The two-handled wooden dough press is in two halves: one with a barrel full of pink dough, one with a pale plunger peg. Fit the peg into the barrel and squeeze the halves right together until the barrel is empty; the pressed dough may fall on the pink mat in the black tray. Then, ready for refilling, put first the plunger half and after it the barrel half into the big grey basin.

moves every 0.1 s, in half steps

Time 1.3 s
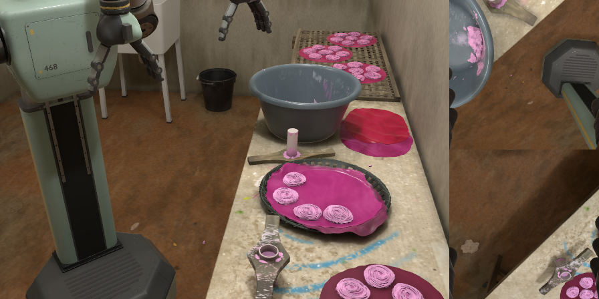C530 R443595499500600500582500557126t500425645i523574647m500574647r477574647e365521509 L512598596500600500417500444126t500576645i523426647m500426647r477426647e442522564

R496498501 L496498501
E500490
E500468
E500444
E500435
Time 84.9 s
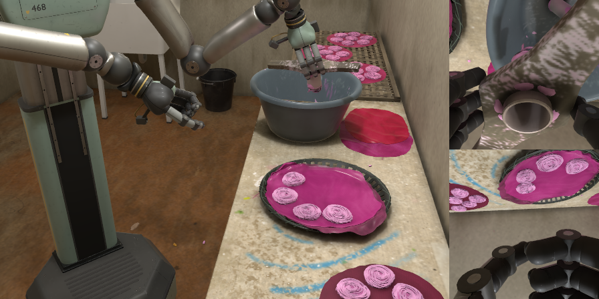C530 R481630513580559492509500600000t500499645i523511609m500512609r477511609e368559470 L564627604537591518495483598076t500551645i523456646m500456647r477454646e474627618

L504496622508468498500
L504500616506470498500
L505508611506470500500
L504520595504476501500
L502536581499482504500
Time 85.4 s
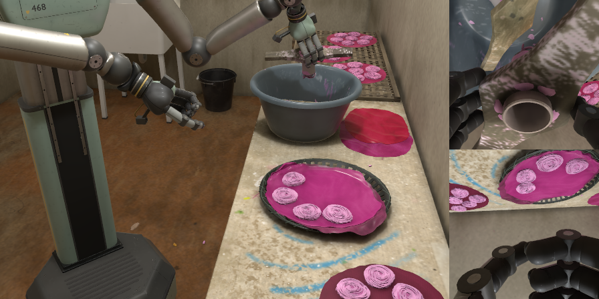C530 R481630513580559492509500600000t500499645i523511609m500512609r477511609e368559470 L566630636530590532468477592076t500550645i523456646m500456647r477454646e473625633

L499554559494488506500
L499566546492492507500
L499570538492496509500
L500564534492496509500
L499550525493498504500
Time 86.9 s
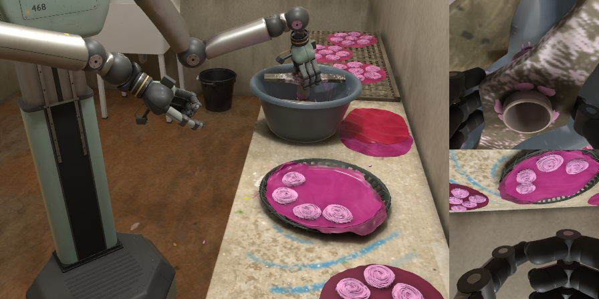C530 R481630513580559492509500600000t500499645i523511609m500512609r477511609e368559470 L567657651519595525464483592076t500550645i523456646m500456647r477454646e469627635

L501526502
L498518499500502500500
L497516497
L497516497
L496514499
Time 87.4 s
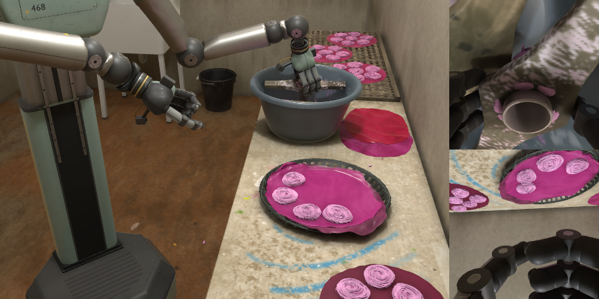C530 R481630513581559492510500600000t500499645i523511609m500512609r477511609e368559470 L567663651519595526465482592076t500550645i523456646m500456646r477454646e468627636

L496510501
L498506501
hold
L497502503
hold
Lt500481499i500511499m500511499r500511500
L497502505t500494500i500504500m500504500r500504500
Lt500501500i500499500m500499500r500499500
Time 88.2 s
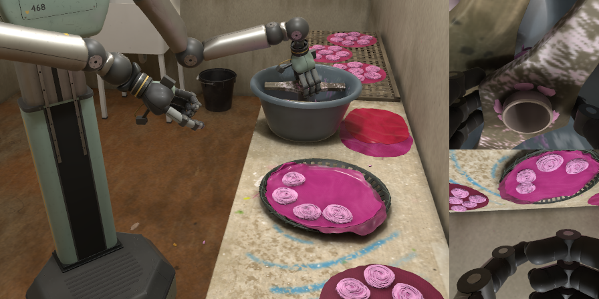C530 R481630513581559492509500600000t500499645i523511609m500512609r477511609e368559470 L568664650519595526465482592076t500551645i523456646m500456646r477454646e468627636

hold
Lt500501500i500499500m500499500r500499500
Lt500501500
Lt500503500i500498500m500498500r500498500
Lt500506500i500492500m500492500r500494500
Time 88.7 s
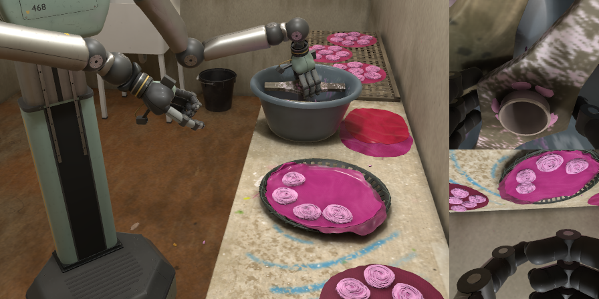C530 R481630513580559492509500600000t500499645i523511609m500512609r477511609e368559470 L568665651519595526465482592082t500553645i523453647m500453646r477450646e468627636

Lt500508500i500487500m500487500r500490500
Lt500510500i500485499m500483499r500486500
Lt500510500i500485499m500486499r500488500
Lt500510501i500489500m500490500r500490500
Lt500510501i500491500m500492500r500492500
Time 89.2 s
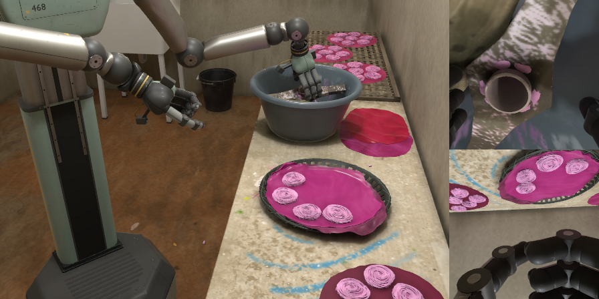C530 R481630513581559492509500600000t500499645i523511609m500512609r477511609e368559470 L567665651519595526465482592110t500563645i523436646m500435646r477436647e468627636

Lt500506500r500495500
Lt500505499i500495499m500498500
Li500495499
hold
Lt500501500i500494499
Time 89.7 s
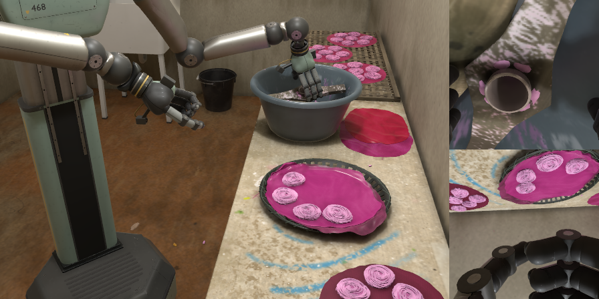C530 R481630513581559492509500600000t500499645i523511609m500512609r477511609e368559470 L567664651519595525465482592124t500571645i523432647m500429646r477429646e468627636

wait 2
Li500494498
Li500493497
hold
Li500492497
L497496497
L497486497503500497500
L497476497
L497460497505500496500i500499499
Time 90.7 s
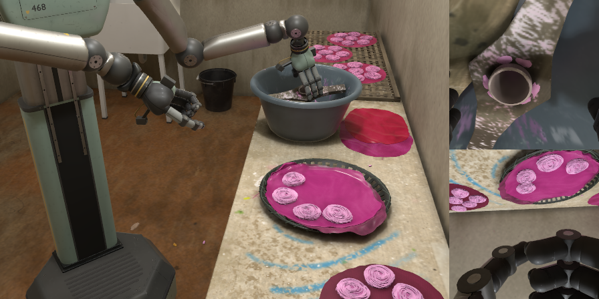C530 R481630513580559492510500600000t500499645i523511609m500512609r477511609e368559470 L568661650520594527465481592125t500572645i523424645m500429646r477429646e467627637

L496444495508500493500i500504501
L495430491514500490500
L494416487519500486500i500504501
L493404483524500482500
L494400479527500479500
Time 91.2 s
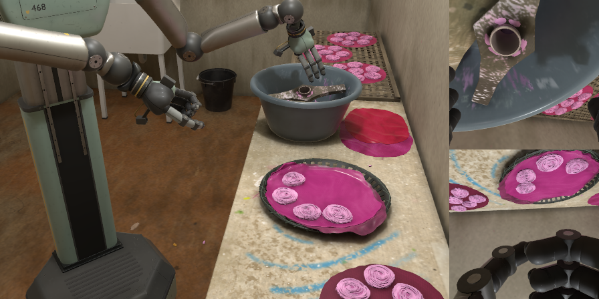C530 R481630513581559492509500600000t500499645i523511609m500512609r477511609e368559470 L567639647532585543462470588125t500572645i523429646m500429646r477429646e468624644

L493406477527500479500
L494418481524500482500
L496444487515500487500
L495462491510500491500
L497482497505500496500
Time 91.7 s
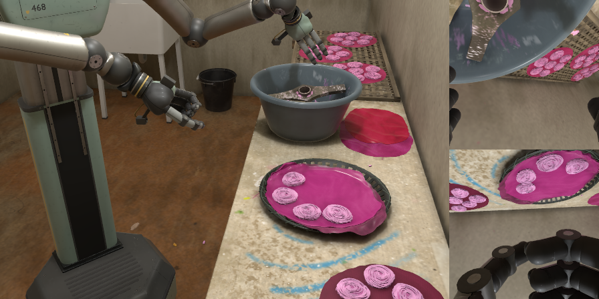C530 R481630513580559492509500600000t500499645i523511609m500512609r477511609e368559470 L567623643543571556457462582125t500572645i523429646m500429646r477429646e472616656

hold
L496498501
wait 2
Rt500490504i500504511m500503511r500504511
Rt500465508i500520531m500519531r500520531
Rt500446506i500547538m500546538r500547538
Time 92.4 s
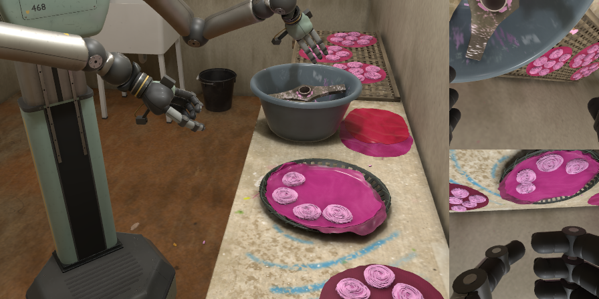C530 R481630513580559492509500600018t500484651i523520629m500520629r477520629e368559470 L567622643543571556457461582125t500572645i523429646m500429646r477429646e472616657

Rt500436498i500557527m500556527r500557527
Rt500450493i500542510m500542510r500542510
Rt500467492
Ri500509498m500510498r500509498
Rt500493497i500506499r500506499
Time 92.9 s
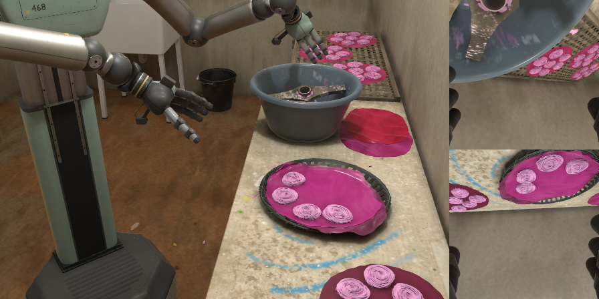C530 R481630513580559492509500600126t500426646i523571647m500572647r477571647e368559470 L567622643543571556457461582125t500572645i523429646m500429646r477429646e472616657

Rm500504499
hold
hold
hold
hold
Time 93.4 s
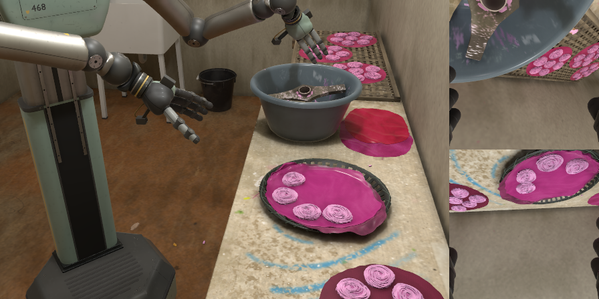C530 R481630513580559492509500600126t500425645i523574647m500574647r477574647e368559470 L567622643542571556457461582125t500572645i523429646m500429646r477429646e472616657

hold
hold
hold
hold
hold
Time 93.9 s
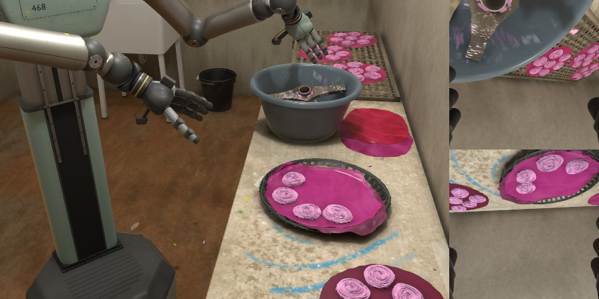C530 R481630513580559492509500600126t500424645i523574647m500574647r477574647e368559470 L567622643542571556457461582125t500572645i523429646m500429646r477429646e472616657

done
